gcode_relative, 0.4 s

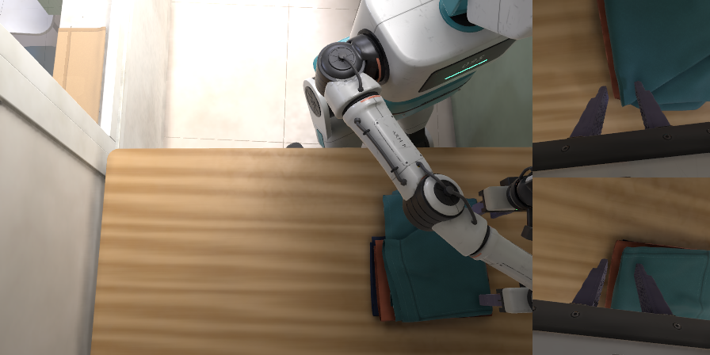R 610 -83 83, -3 -7 -100, -40 -91 7, 46. L 425 -3 84, 1 -4 -100, -40 -92 3, 46. Base. Camera 381 -561 1193, -23 11 -97, 43 90 0

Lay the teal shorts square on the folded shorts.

T1 G91 G1 X0.0 Y-0.3 Z29.6
T2 G91 G1 X0.1 Y0.1 Z29.7
